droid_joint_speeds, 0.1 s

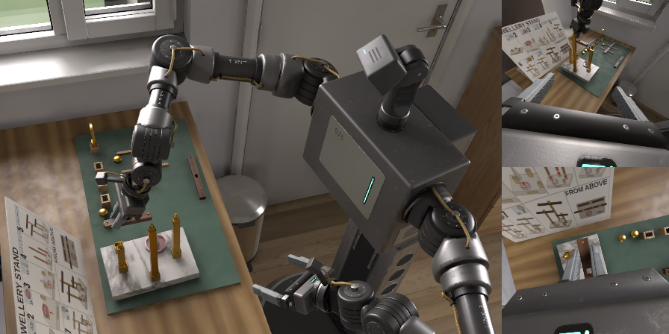R joints 102 29 -110 94 -69 -15 -14, 644 -248 206, 42 -8 -91, -20 -98 -1, 19. L joints 88 67 -79 144 -34 -4 -89, 416 140 357, 33 -83 -46, -94 -30 -13, 110. Torso joints 797. Base. Camera 886 645 1503, -38 -53 -76, -87 49 9

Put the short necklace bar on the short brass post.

[-0.05, -0.40, 0.01, -0.59, 0.05, 0.16, -0.30, 1.00, 0.01, 0.00, 0.00, 0.01, 0.00, -0.01, 0.01, 0.00, -0.001, 0.000, 0.000, 0.00]
